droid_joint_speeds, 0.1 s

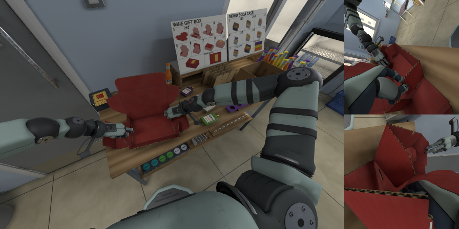R joints 123 44 41 117 17 6 -122, 513 -141 846, 54 -13 -83, 7 99 -11, 1, tips 18 45 99, 20 55 105, 3 62 105, -10 62 103. L joints 135 47 35 123 18 -14 -109, 437 131 878, 26 0 -96, 0 100 0, 10, tips 17 -40 102, 17 -50 103, 3 -76 105, -7 -22 71. Torso joints 641. Base. Camera 126 -21 1368, 59 -17 -79, -28 -96 0

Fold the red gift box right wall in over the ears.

[0.00, 0.00, 0.00, 0.00, 0.00, 0.00, 0.00, 1.00, 0.000, 0.000, 0.000, 0.000, 0.000, 0.000, 0.000, 0.000, 0.000, 0.000, 0.000, 0.000, -0.18, -0.19, 0.06, -0.38, -0.03, -0.41, 0.11, 1.00, 0.000, 0.000, 0.000, 0.000, 0.000, 0.000, 0.000, 0.000, 0.000, 0.000, 0.000, 0.000, 0.000, 0.000, 0.000, 0.00]
